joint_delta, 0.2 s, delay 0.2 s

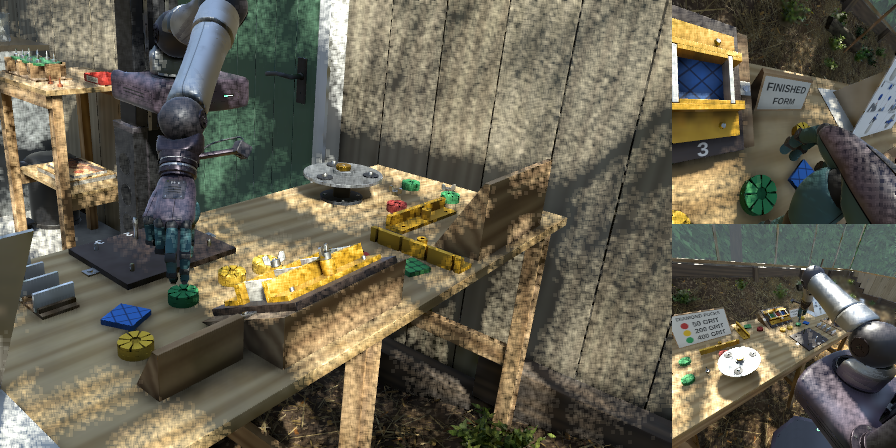R joints 15 76 -35 54 50 24 -14, 693 -373 72, 0 1 -100, 76 -65 -1, 78, tips 15 0 125, 24 94 126, 7 94 126, -10 41 66, -22 39 59. Torso joints 753. Base. Camera 1491 -846 501, -65 67 -36, 70 72 7

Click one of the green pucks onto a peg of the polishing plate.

R502508498492499497505498t500502500i500498500m500497500r500500499l501500499 B500500500
